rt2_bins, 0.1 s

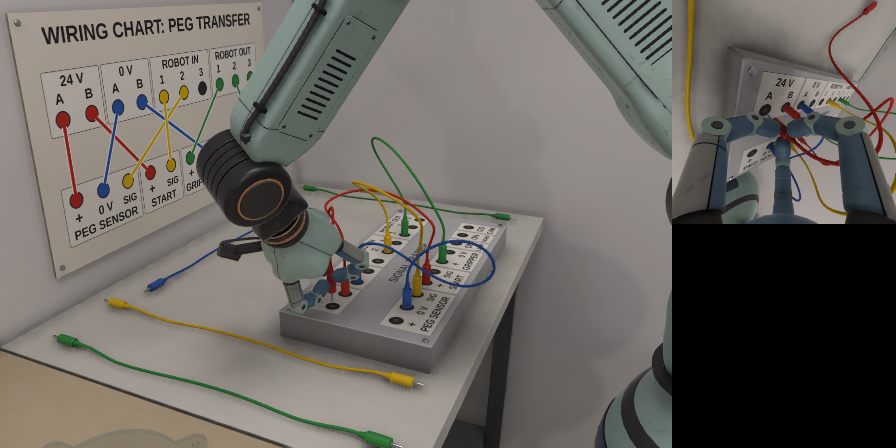R 401 -68 80, -10 -67 -73, -25 -70 67, 10, tips 0 -14 131, 11 6 130, -12 5 131. Base. Camera 139 612 436, 33 -87 -36, -94 -35 -1

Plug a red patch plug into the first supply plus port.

0 128 127 126 128 125 128 255 128 128 128 128 128 128 128 128 128 128 128 128
